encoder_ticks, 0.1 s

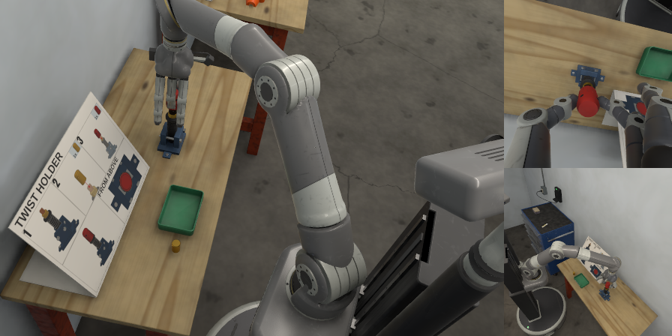R joints 38 38 9 68 -31 88 -167, 615 -357 1004, 0 0 -100, -36 93 0, 31, tips 0 -28 175, 30 94 176, 0 26 178, -30 96 176. Torso joints 684. Base. Camera 172 522 1917, 12 -63 -77, -92 -37 15
2478,2484,2145,2818,1691,3053,150,31,0,-28,175,30,94,176,0,26,178,-30,96,176,684,0,0,2048

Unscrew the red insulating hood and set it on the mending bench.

2478,2471,2142,2793,1676,3101,131,16,0,-8,168,30,94,177,0,-5,165,-30,95,176,684,0,0,2048
